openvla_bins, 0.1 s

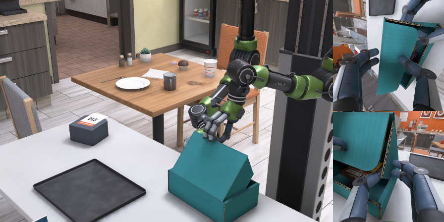R 91 148 1436, -44 47 -76, -89 -32 32, 1, tips 0 -5 142, 12 15 146, -12 12 145. L 151 94 1368, -55 82 -16, 47 47 75, 44, tips 0 32 145, 12 -29 146, -12 -28 147. Base. Camera 825, -1 -92 -40

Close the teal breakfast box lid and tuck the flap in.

126 128 127 128 128 128 0 128 123 131 128 134 130 128 128 127 130 125 128 128 128 128 94 128 128 128 128 128 128 128 128 128 128 128 128
